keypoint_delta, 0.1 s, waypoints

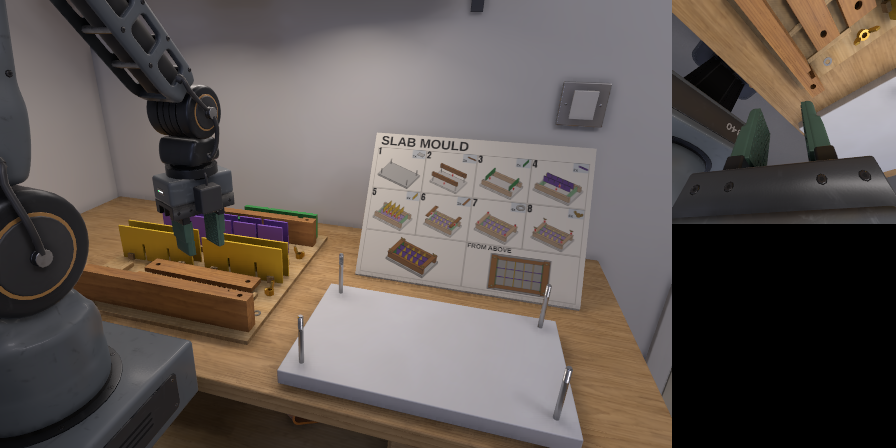R -198 288 611, 1 100 0, 71 0 70, 36. Base. Camera 463, 0 39 92, 100 -1 0

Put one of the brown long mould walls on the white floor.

R444522533510499491488500508 B500500500
